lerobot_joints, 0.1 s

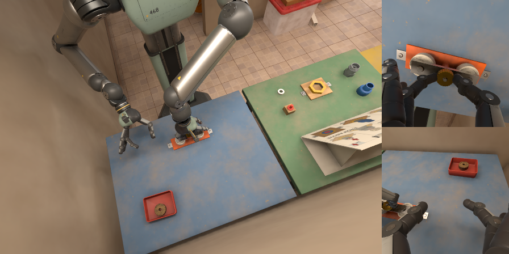R joints -46 36 12 138 -10 -35 130, 423 -322 147, 82 6 -57, 8 -100 0, 62, tips 0 -41 145, 23 102 129, 0 39 146, -23 99 132. L joints 88 -17 -120 70 -62 8 -89, 460 -135 66, 0 1 -100, 3 -100 -1, 23, tips 0 21 144, 23 -87 141, 0 -20 146, -23 -77 145. Torso joints 856. Base. Camera 799 -196 903, -40 9 -91, 45 88 -11
{"right_j1.pos": -46.4, "right_j2.pos": 35.7, "right_j3.pos": 11.9, "right_j4.pos": 137.6, "right_j5.pos": -9.6, "right_j6.pos": -35.4, "right_j7.pos": 130.2, "right_grip.pos": 49, "right_thumb_x.pos": 0.0, "right_thumb_y.pos": -40.8, "right_thumb_z.pos": 144.8, "right_index_x.pos": 23.0, "right_index_y.pos": 102.1, "right_index_z.pos": 129.1, "right_middle_x.pos": 0.0, "right_middle_y.pos": 39.2, "right_middle_z.pos": 146.4, "right_ring_x.pos": -23.0, "right_ring_y.pos": 99.5, "right_ring_z.pos": 131.9, "left_j1.pos": 88.3, "left_j2.pos": -16.8, "left_j3.pos": -120.1, "left_j4.pos": 70.1, "left_j5.pos": -61.8, "left_j6.pos": 7.9, "left_j7.pos": -88.9, "left_grip.pos": 18, "left_thumb_x.pos": 0.0, "left_thumb_y.pos": 20.9, "left_thumb_z.pos": 144.0, "left_index_x.pos": 23.0, "left_index_y.pos": -87.3, "left_index_z.pos": 141.2, "left_middle_x.pos": 0.0, "left_middle_y.pos": -19.8, "left_middle_z.pos": 146.1, "left_ring_x.pos": -23.0, "left_ring_y.pos": -77.5, "left_ring_z.pos": 145.0, "t1.pos": 856.3, "forward.pos": 0.0, "left.pos": 0.0, "turn_left.pos": 0.0}

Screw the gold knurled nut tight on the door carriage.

{"right_j1.pos": -46.4, "right_j2.pos": 35.7, "right_j3.pos": 11.9, "right_j4.pos": 137.5, "right_j5.pos": -9.6, "right_j6.pos": -35.5, "right_j7.pos": 130.2, "right_grip.pos": 50, "right_thumb_x.pos": 0.0, "right_thumb_y.pos": -41.9, "right_thumb_z.pos": 144.8, "right_index_x.pos": 23.0, "right_index_y.pos": 102.2, "right_index_z.pos": 129.0, "right_middle_x.pos": 0.0, "right_middle_y.pos": 39.6, "right_middle_z.pos": 146.4, "right_ring_x.pos": -23.0, "right_ring_y.pos": 103.6, "right_ring_z.pos": 127.8, "left_j1.pos": 88.4, "left_j2.pos": -16.6, "left_j3.pos": -120.0, "left_j4.pos": 70.3, "left_j5.pos": -61.7, "left_j6.pos": 7.9, "left_j7.pos": -89.0, "left_grip.pos": 7, "left_thumb_x.pos": 0.0, "left_thumb_y.pos": 1.4, "left_thumb_z.pos": 135.5, "left_index_x.pos": 23.0, "left_index_y.pos": -89.0, "left_index_z.pos": 140.3, "left_middle_x.pos": 0.0, "left_middle_y.pos": 9.7, "left_middle_z.pos": 131.1, "left_ring_x.pos": -23.0, "left_ring_y.pos": -77.1, "left_ring_z.pos": 145.2, "t1.pos": 856.2, "forward.pos": 0.1, "left.pos": 0.1, "turn_left.pos": 0.0}
